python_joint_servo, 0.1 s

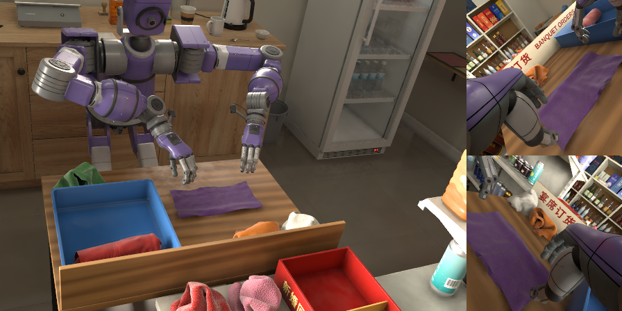R joints 135 24 -113 122 36 -61 94, 499 53 87, 20 10 -97, 87 44 22, 50, tips 15 14 124, 21 79 125, 4 79 125, -13 80 122. L joints 108 91 -87 128 65 -32 22, 474 275 85, 22 -9 -97, -87 44 -24, 50, tips 15 -14 124, 21 -79 125, 4 -79 126, -12 -79 122. Torso joints 339. Base. Camera 1634 -404 927, -75 41 -52, 39 91 16
right.servo_j([2.355, 0.424, -1.967, 2.131, 0.625, -1.061, 1.634])
right.gripper.move(0.050)
right.move_thumb(0.015, 0.014, 0.124)
right.move_index(0.021, 0.079, 0.125)
right.move_middle(0.004, 0.079, 0.125)
right.move_ring(-0.013, 0.080, 0.122)
left.servo_j([1.889, 1.582, -1.520, 2.239, 1.136, -0.565, 0.386])
left.gripper.move(0.050)
left.move_thumb(0.015, -0.014, 0.124)
left.move_index(0.021, -0.079, 0.125)
left.move_middle(0.004, -0.079, 0.126)
left.move_ring(-0.012, -0.079, 0.122)
torso.move(0.339)
base.move(0.000, 0.000, 0.000)

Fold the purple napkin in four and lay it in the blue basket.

right.servo_j([2.400, 0.412, -1.997, 1.976, 0.775, -0.815, 1.395])
right.move_ring(-0.013, 0.079, 0.122)
left.servo_j([1.909, 1.530, -1.495, 2.182, 1.373, -0.616, 0.097])
torso.move(0.341)
